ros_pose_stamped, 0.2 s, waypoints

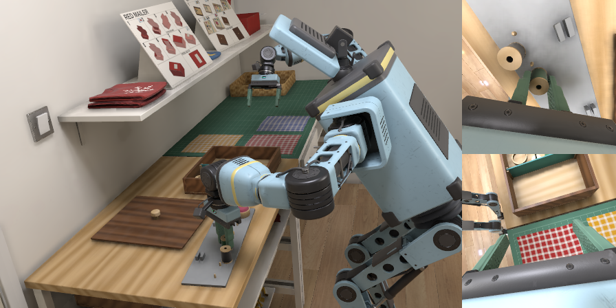R 529 -278 212, -2 56 -83, 100 4 0, 110. L 389 466 35, 1 -1 -100, 86 -51 1, 29. Base. Camera -147 1464 749, 41 -83 -37, -91 -40 -11
right_pose: {position: {x: 0.5289, y: -0.2778, z: 0.2122}, orientation: {x: -0.662, y: -0.689, z: -0.204, w: 0.210}}
right_gripper: {position: 0.1100}
left_pose: {position: {x: 0.3887, y: 0.4655, z: 0.0352}, orientation: {x: 0.868, y: 0.497, z: 0.002, w: 0.005}}
left_gripper: {position: 0.0287}
base: {forward: 0.0000, left: 0.0000, turn_left: 0.000}

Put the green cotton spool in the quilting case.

right_pose: {position: {x: 0.5288, y: -0.2777, z: 0.2120}, orientation: {x: -0.662, y: -0.689, z: -0.204, w: 0.210}}
left_pose: {position: {x: 0.3887, y: 0.4654, z: 0.0352}, orientation: {x: 0.868, y: 0.497, z: 0.002, w: 0.005}}
left_gripper: {position: 0.0223}
base: {forward: 0.0000, left: -0.0001, turn_left: 0.000}
